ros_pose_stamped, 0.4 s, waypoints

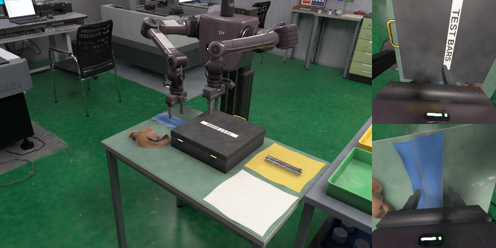R 444 -1 50, 0 0 -100, -100 4 0, 70. L 430 225 148, 0 0 -100, 100 -1 0, 40. Base. Camera 1495 1013 797, -65 -59 -48, -67 74 1
right_pose: {position: {x: 0.4445, y: -0.0006, z: 0.0505}, orientation: {x: 0.691, y: -0.722, z: 0.002, w: 0.000}}
right_gripper: {position: 0.0697}
left_pose: {position: {x: 0.4296, y: 0.2245, z: 0.1481}, orientation: {x: -0.710, y: -0.704, z: 0.001, w: 0.001}}
left_gripper: {position: 0.0400}
base: {forward: 0.0000, left: 0.0000, turn_left: 0.000}

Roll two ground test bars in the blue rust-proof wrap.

right_pose: {position: {x: 0.4430, y: -0.0020, z: 0.0445}, orientation: {x: 0.692, y: -0.722, z: 0.002, w: 0.001}}
left_pose: {position: {x: 0.4309, y: 0.2231, z: 0.1481}, orientation: {x: -0.710, y: -0.704, z: 0.002, w: 0.003}}
base: {forward: 0.0002, left: 0.0006, turn_left: 0.000}
